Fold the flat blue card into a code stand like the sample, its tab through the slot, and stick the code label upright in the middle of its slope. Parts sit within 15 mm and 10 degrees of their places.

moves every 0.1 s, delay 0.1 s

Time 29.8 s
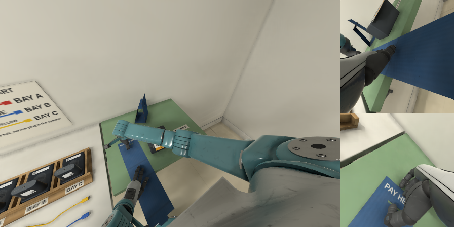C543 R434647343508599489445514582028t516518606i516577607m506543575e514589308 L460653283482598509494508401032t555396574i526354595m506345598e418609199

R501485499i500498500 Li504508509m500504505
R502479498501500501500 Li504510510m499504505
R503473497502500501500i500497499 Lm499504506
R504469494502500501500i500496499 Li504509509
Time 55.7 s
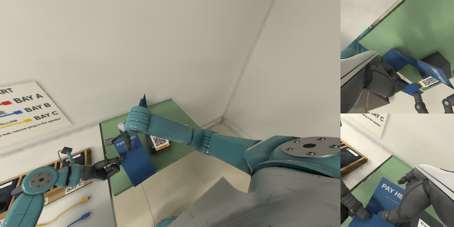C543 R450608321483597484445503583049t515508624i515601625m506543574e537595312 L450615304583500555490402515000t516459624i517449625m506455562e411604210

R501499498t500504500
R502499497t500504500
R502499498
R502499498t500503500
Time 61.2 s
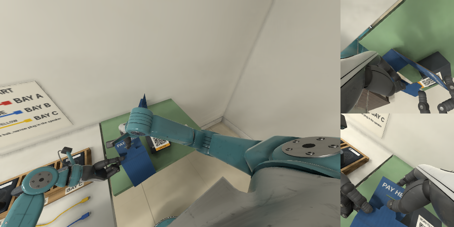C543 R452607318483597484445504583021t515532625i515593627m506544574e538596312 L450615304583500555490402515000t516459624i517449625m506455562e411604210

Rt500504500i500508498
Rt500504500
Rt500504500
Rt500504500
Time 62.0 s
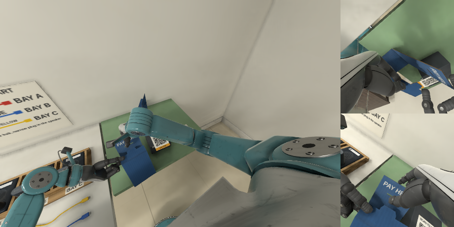C543 R452607318483597484445504583016t515541625i515602625m506544574e538596312 L450615304583500555490402515000t516459624i517449625m506455562e411604210

Ri500496500m500499500
Ri500500499m500500501
Rt500499501i500501499
hold
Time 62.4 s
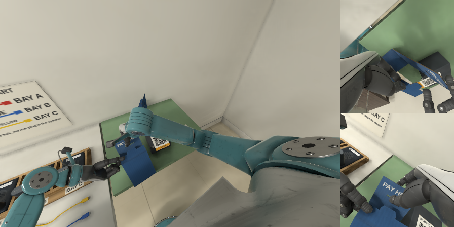C543 R452607318483597484445504583011t515543624i515594627m506543574e538596312 L450615304583500555490402515000t516459624i517449625m506455562e411604210

hold
Rt500502499i500505499m500500499
Rt501512494i500493501m500500497
Rt503522489i501481501
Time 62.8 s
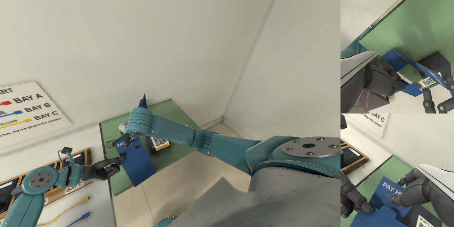C543 R452607318483597484445504583010t515544624i515595627m506544574e538596312 L450615304583500555490402515000t516459624i517449625m506455562e411604210

Rt503523488i501474501m500500497
Rt499490504i500511497m500500502
Ri499516497
Rt498487506i500483497m500499502
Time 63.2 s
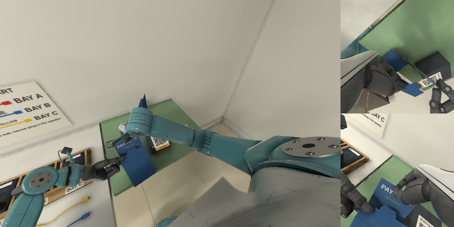C543 R452607318483597484445504583000t517556619i516584628m506544573e538596312 L450615304583500555490402515000t516459624i517449625m506455562e411604210

Rt501507496i504451491m500500497
Rt500497502i500486501m500500501
Ri499521499m500500501
Rt500504499i499494498m500500501
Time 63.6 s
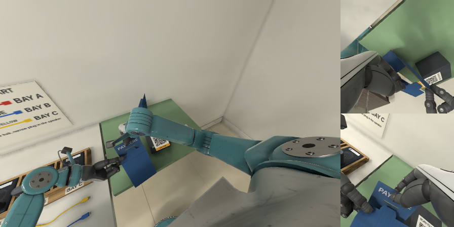C543 R452607318483597484445504583000t516547623i517563626m506543573e538596312 L450615304583500555490402515000t516459624i517449625m506455562e411604210

Rt502516492i503472491m500500497
Rt503525486i506458486
Rt499495501i499501500m500500501
Rt500507497i501493497m500500501
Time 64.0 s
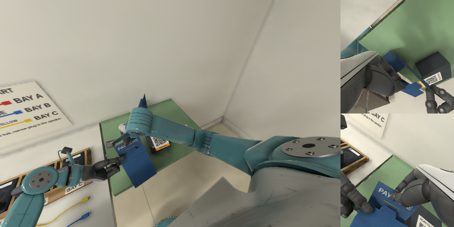C543 R452607318483597484445504583000t516549622i516559625m506543571e538596312 L450615304583500555490402515000t516459624i517449625m506455562e411604210

Rt502517492i503484493m500500498
Rt503523488i505477490
Rm500500497
Rm500500497
Rm500500497
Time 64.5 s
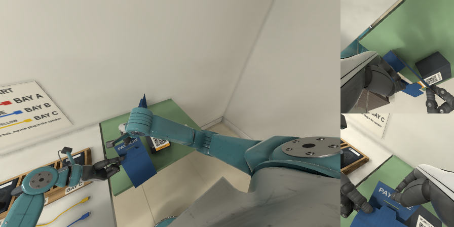C543 R452607318483597484445504583000t516550622i516560624m506544570e538596312 L450615304583500555490402515000t516459624i517449625m506455562e411604210

Rt502520489m500500497
Rm500500497
hold
R501500500m500500497
R502501500 L502500501
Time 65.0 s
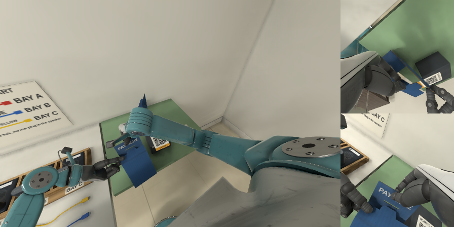C543 R452607318483597484445504583000t516550622i516560624m507544565e538596312 L450615304583500555490402515000t516459624i517449625m506455562e411604210

R504503500 L503500501
R506502498m500501499 L504499499
R507501495 L505498497
R507500493 L506498495
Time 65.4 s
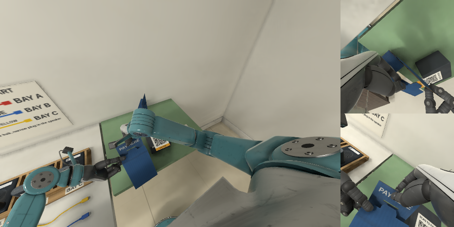C543 R454607318483597484445503583000t516550622i516560624m507544563e539596312 L451615304583500555490402515000t516459624i517449625m506455562e411604210

R507499491 L506498494
R507498490 L506498493
R507498490 L506498492
R508498490 L506499491
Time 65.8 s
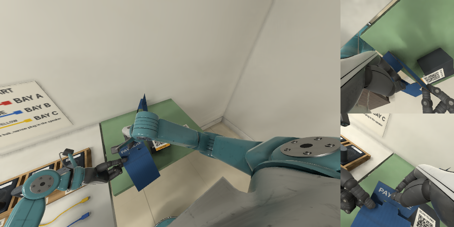C543 R457607314483597484445504583000t516550622i516560624m507545563e541597311 L453614301583500555491402515000t516459624i517449625m506455562e412605208

R507498490 L505499491
R507499490e503500501 L505499492
R506499491e503500501 L504500493
R504499494 L503500495
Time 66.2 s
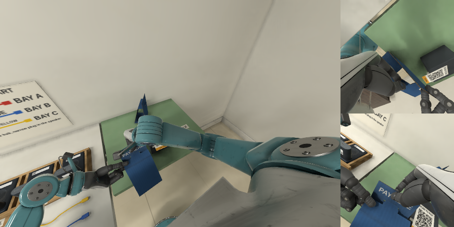C543 R460606310483597485445503583000t516550622i516560624m507545563e542598310 L456613298583500555490402515000t516459624i517449625m506455562e412606205

R502500496 L502500497
R501500498
hold
hold
hold
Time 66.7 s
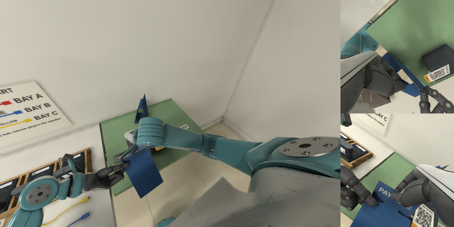C543 R461606308483597484445504583000t516550622i516560624m507545563e543598310 L456613297583500555490402515000t516459624i517449625m506455562e412606204

hold
R500500500
L500499499
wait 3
R499498501502499501500 L499498501
R499496501503499502500 L498497501
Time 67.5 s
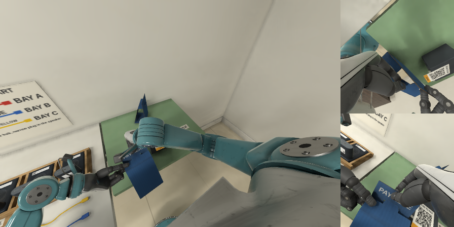C543 R461606308483597484445504583000t516550622i516560624m507545563e543598310 L456613296583500555490402515000t516459624i517449625m506455562e412606203

R498496502504500503500 L497496503
R498496503506500505500 L496496504
R497497503507500506500 L496497504
R497498503508500507500 L495498504
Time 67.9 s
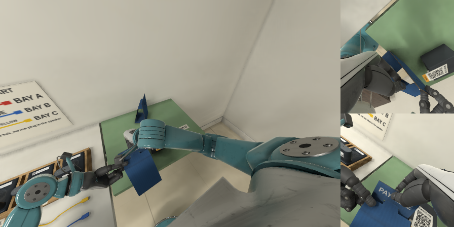C543 R460604309478597490444496583000t516550622i516560624m507545563e544598310 L455611298583500555491402515000t516459624i517449625m506455562e412606205

R497499503508500507500 L495499505
R497500503508499507500 L495500505
R497502503508500507500 L496502504
R497503503507500506500 L496503503
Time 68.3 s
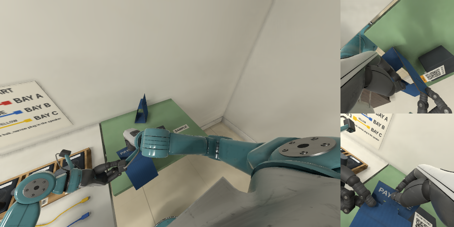C543 R458604311469595501445481581000t516550622i516560624m507545563e548599309 L453611299583500555490402515000t516459624i517449625m506455562e411605207

R498504502505500504500 L497504502
R499504501504500503500 L497504502
R499504500
R500504500 L500502500
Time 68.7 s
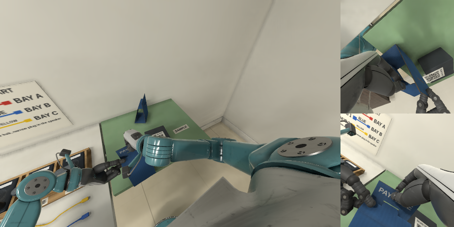C543 R457605312463592509447471580000t516550622i516560624m507545563e552601307 L452612301583500555490402515000t516459624i517449625m506455562e411605207

R500504500 L500501500
R500504500 L500501500
hold
hold
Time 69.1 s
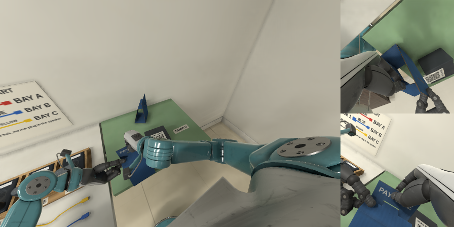C543 R457606312462592510447470579000t517551621i516560625m507545563e552601307 L452613301583500555491402515000t516459624i517449625m506455562e411605207

R501504499500500500500 L500500499
R502505498501500501500 L501500499
R504506496502499502500 L502500498
R505506494502499503500 L503500497
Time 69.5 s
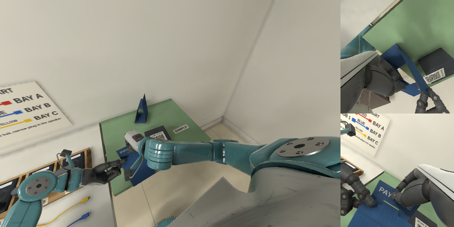C543 R457606312460591511448467579000t517551621i516561625m507545563e553601307 L452613300583500555491402515000t516459624i517449625m506455562e411605207

R505505494502500503500 L504501496
R505505494502500502500 L503501496
R503505496502500501500 L502500498
hold
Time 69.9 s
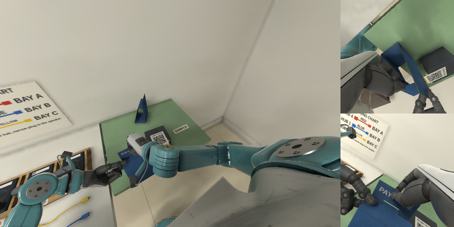C543 R460606310456589515449462577000t517551621i516561625m507545563e558602305 L454613299583500555491402515000t516459624i517449625m506455562e411605206

hold
L499502502497500498500
L498503504495500496500
L498502504
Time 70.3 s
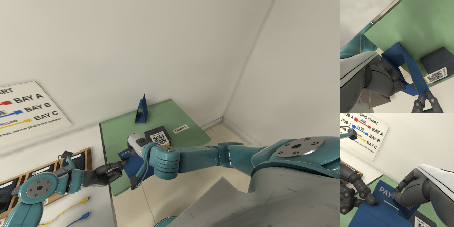C543 R460606310455588516450461577000t517551621i516561625m507545563e558603304 L454613299583500555489402517000t516459624i517449625m506455562e411605206

L498501504
L499501502497500499500
L500502501494500497500
L500502501493500496500
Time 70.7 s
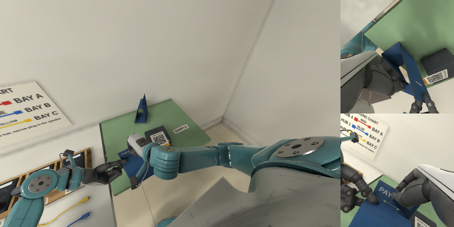C543 R460606310456588516450461577000t517551621i516561625m507545563e558603304 L453614300583501555486403522000t516459624i517449625m506455562e411605208

L500501501494500496500
Rt501518490i504476489 L500501501499500499500
L500500501505500503500
L499500502507500504500
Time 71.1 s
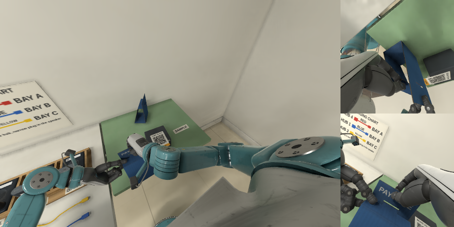C543 R460607310456588516450461577000t517551621i518561625m507545563e558602304 L453614301584501555483405526000t516459624i517449625m506455562e411605210

L499500503506500503500
L499500503504499502500
hold
Rt499517491i500475488
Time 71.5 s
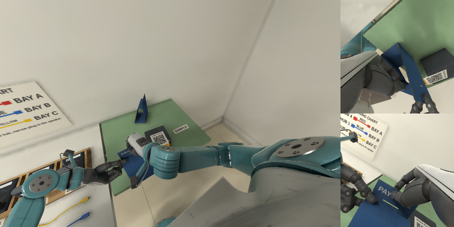C543 R460607311456588516450461577000t518552621i520561625m507545563e559602304 L453614301583500555487403519000t516459624i517449625m506455562e411605208

L499500502500500500500
hold
hold
L500499500501500501500
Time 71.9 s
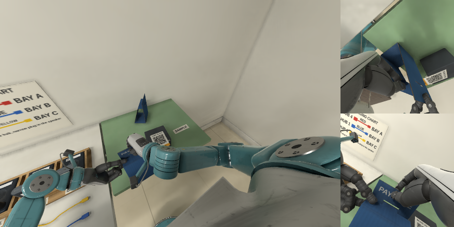C543 R460607310456588516450461577000t517552621i517562625m507545563e558602304 L453614301584500555487403520000t516459624i517449625m506455562e411605209

L501498498503499502500
L502497497504499502500
L503498496503500502500
L503498496503500502500
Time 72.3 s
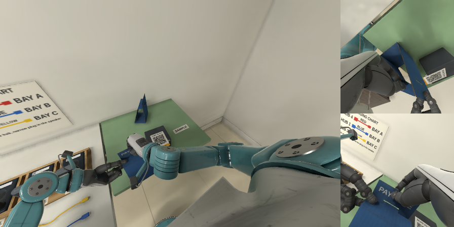C543 R460607310456588516450461577000t517552621i517561625m507545563e558603304 L453613300583500556490402516000t516459624i517449625m506455562e411605207

L503498496503500502500
L503498495503500502500
Rt501517491i503475489 L503498496503500501500
L502499498502500501500
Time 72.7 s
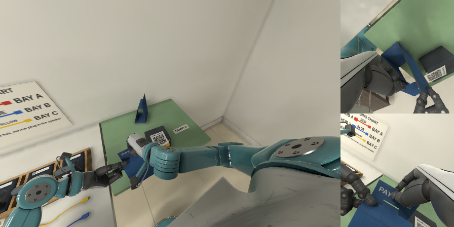C543 R460607310456588516450461577000t517552621i517561625m507545563e558603304 L455613298583500555493401511000t516459624i517449625m506455562e412606204

hold
hold
hold
L499502501496500497500
L498503503492500494500
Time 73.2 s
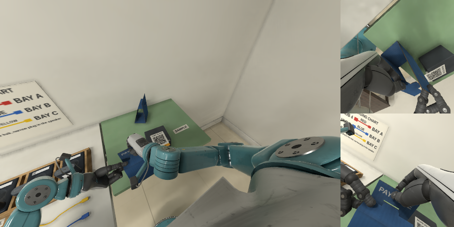C543 R460607310456588516450461577000t517552621i516561625m507545563e558602304 L455612298583500555494401510000t516459624i517449625m506455562e412606203

L497503505490500493500
L497503505491500494500
L498502504
L499500502498500499500
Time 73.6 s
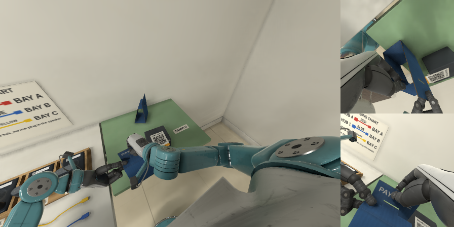C543 R460607310456588516450461577000t517552621i516561625m507545563e558602304 L454614299583500555485404522000t516459624i517449625m506455562e412605207

hold
L500500500
hold
L500501501501500501500
L499501502504500502500
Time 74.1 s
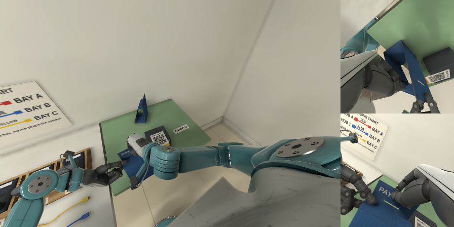C543 R460607310456588516450461577000t517552621i516561625m507545563e558602304 L454614299583500555485404524000t516459624i517449625m506455562e411605208

L498501502504500503500
L498500502503500502500
L499500502500500500500
L499501502496500497500
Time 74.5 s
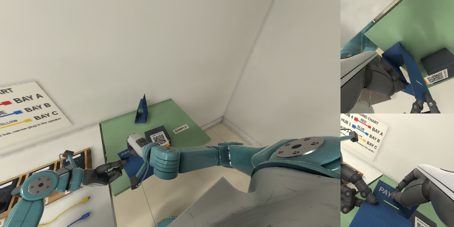C543 R460607310456588516449461577000t517552621i516561625m507545563e558602304 L453614300583500555488403519000t516459624i517449625m506455562e411605208

L499502501494500496500
L500502501493500495500
L500501501496500497500
L500500501502500502500
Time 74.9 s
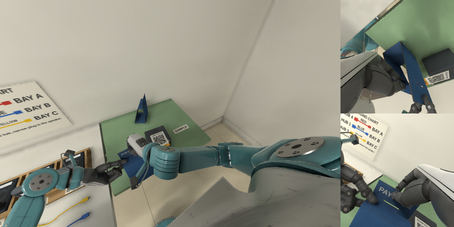C543 R460607310456588516450461577000t517552621i516561625m507545563e558602304 L453614301583500555483405526000t516459624i517449625m506455562e411605210

L499499501506500504500
Rt501516492 L498500502507500504500
L498500503505500503500
Li505526486
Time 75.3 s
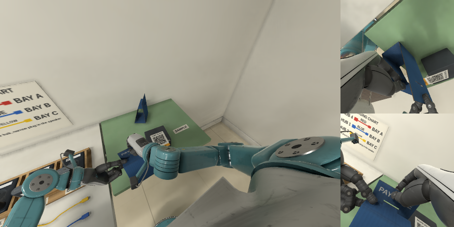C543 R460607310456588516450461577000t517552621i516561625m507545563e558602304 L453614301584500555486403521000t516459624i517449625m506455562e411605209

hold
hold
L500499499
L502499497
L503498496
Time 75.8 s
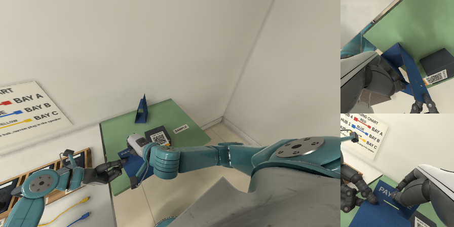C543 R459607310456588516450461577000t517552621i516561625m507545563e558602304 L453614301584500555488403519000t516459624i517449625m506455562e411605208

L504499495
L504499495
L503499495499500499500
L502499497
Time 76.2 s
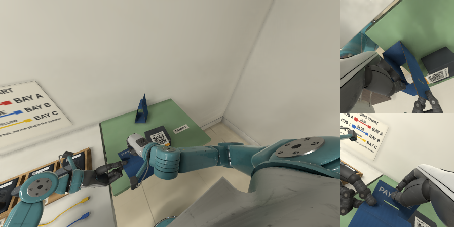C543 R460607310456588516450461577000t517552621i516561625m507545563e558602304 L454613299583500555488403519000t516459624i517449625m506455562e411605206

hold
hold
hold
L498501504501500500500
L496501506502500501500
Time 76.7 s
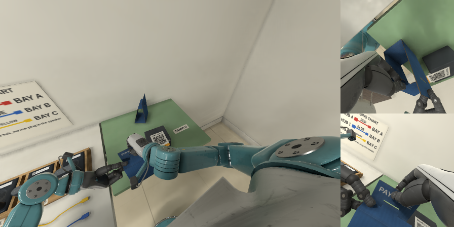C543 R460607310456588516450461577000t517552621i516561625m507545563e558602304 L455613298583500555487403520000t516459624i517449625m506455562e411605206

L497501505
hold
hold
hold
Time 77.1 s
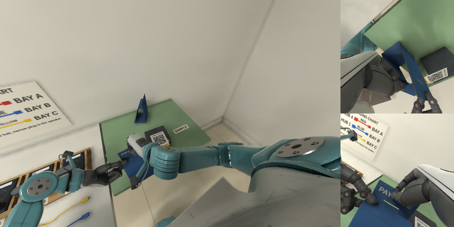C543 R460607310456588516450461577000t517552621i516561625m507545563e558602304 L454614300583500555488402518000t516459624i517449625m506455562e411605207

L499500501501500501500
L499500502502500501500
L498500503502500501500
L498501503
